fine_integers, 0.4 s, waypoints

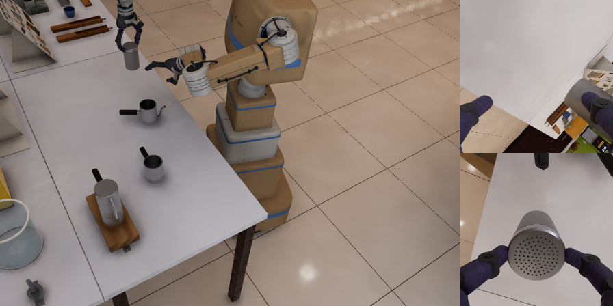R 499 -157 993, 0 0 -100, 81 59 0, 53, tips 0 -35 146, 0 35 146. L 399 -74 897, 57 -51 -65, 76 2 65, 92, tips 0 55 146, 0 -54 147. Base. Camera 540 1326 1965, -22 -63 -74, -96 25 7
49921,-15700,99339,-14239,-27983,-34,5273,0,-3481,14567,0,3452,14627,39868,-7431,89702,17537,14619,1519,9210,0,5456,14612,0,-5413,14688,0,0,0

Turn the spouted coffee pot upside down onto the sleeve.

50126,-15776,99523,-14231,-27977,-25,3743,0,-1769,14169,0,838,13919,41492,-3383,90322,23382,9066,4958,9278,0,5551,14581,0,-5464,14683,0,1,-1
